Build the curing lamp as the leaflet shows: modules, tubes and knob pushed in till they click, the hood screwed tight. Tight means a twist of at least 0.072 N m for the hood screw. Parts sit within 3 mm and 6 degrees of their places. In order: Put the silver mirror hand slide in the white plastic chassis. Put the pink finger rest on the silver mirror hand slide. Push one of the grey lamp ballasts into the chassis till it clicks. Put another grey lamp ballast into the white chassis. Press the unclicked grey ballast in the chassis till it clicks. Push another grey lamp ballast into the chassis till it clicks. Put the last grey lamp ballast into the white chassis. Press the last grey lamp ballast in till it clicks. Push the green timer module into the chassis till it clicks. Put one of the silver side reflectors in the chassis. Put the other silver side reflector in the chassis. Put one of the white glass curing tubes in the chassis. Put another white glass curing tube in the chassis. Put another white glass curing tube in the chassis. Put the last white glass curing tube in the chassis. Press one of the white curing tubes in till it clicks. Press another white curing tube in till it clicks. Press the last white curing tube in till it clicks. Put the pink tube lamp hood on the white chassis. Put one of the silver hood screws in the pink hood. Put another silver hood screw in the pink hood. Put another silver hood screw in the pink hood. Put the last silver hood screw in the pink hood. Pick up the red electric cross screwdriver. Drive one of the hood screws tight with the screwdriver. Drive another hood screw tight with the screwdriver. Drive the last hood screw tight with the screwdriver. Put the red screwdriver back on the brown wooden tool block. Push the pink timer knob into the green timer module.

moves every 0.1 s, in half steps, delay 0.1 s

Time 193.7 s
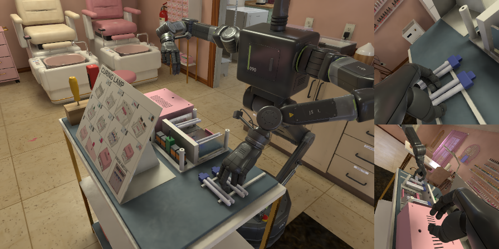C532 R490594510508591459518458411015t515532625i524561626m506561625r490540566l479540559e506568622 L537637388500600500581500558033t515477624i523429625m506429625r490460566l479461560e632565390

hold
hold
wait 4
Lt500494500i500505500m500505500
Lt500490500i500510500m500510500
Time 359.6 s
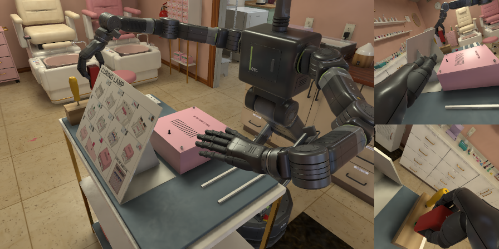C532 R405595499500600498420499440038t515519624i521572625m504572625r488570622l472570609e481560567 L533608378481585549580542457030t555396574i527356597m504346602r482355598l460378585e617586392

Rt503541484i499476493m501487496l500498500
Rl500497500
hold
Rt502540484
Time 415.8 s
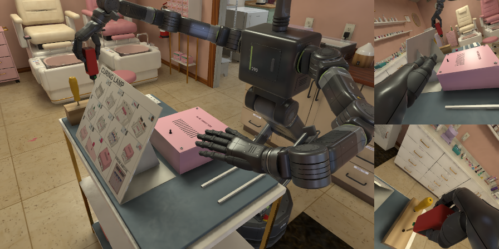C532 R404577499495600503420498440036t514521624i521571626m504573626r488566621l472567609e482551562 L533608378481585549580542457030t555396574i527356597m504346602r482355598l460378585e617585392

R504494498
R506494499
hold
hold
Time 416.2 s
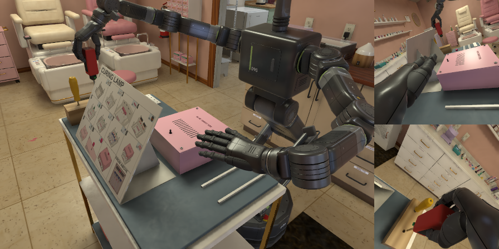C532 R405577498495600503420498440036t514521624i521571626m504573626r488566621l472567609e482551562 L533608378481585549580542457030t555396574i527356597m504346602r482355598l460378585e617585392

hold
R504504502498500500500
R508514503t504541484
R506524502498500498500
R504528502
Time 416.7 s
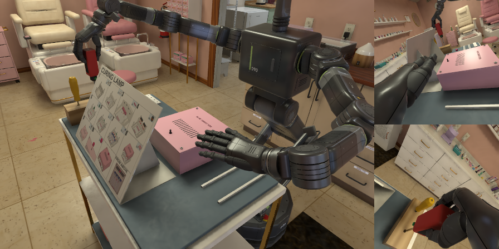C532 R405579498495600503420497440036t515521625i521571626m504573625r488566621l472567609e482552563 L533609378481585549580542457030t555396574i527356597m504346602r482355598l460378585e617585392

R504538500
R504544500e499518514
R502548502e499520512
R502544502e499520510
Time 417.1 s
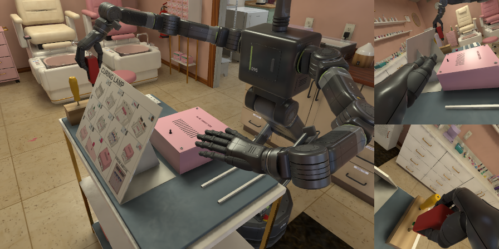C532 R405587498496600502420498440036t516521625i521571626m504573625r488566620l472567609e482556566 L533609378481585549580542457030t555396574i527356597m504346602r482355598l460378585e617586392

R502532500e500514504
R504526502e498510500
hold
Rt501541483i499478493
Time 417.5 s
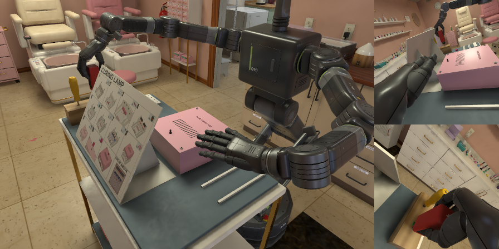C532 R405596498496600502420498440036t516521625i521571626m504573625r488566620l472567609e481559568 L533608378481585549580542457030t555396574i527356597m504346602r482355598l460378585e617585392

R502500502
hold
hold
R502496502
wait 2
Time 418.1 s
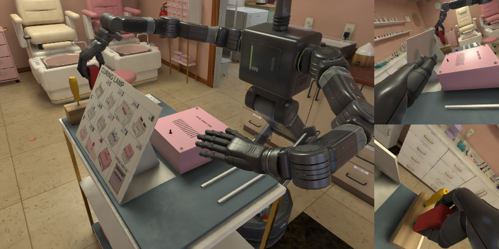C532 R405596498496600502420498440036t516521624i520571626m503573625r488566620l472567609e481559568 L533609378481585549580542457030t555396574i527356597m504346602r482355598l460378585e617585392

hold
hold
Rt500541484i500478493
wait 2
R502498502t499530491i500484496m501490497r501496499
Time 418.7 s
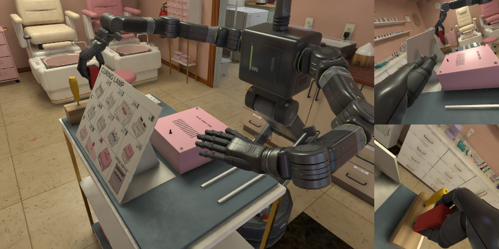C532 R405596498496600502420498440036t516521624i521571626m503573625r488566620l472567609e481559568 L533608378481585549580542457030t555396574i527356597m504346602r482355598l460378585e617585392

Rt500509498i500495499m500497499r500499500
R502500500t500499500i500501500m500501500r500501500l500501500
Rt500499500i499502500r500501500l500502500
Rt500499500i499502500m500502500r500502500l500503500
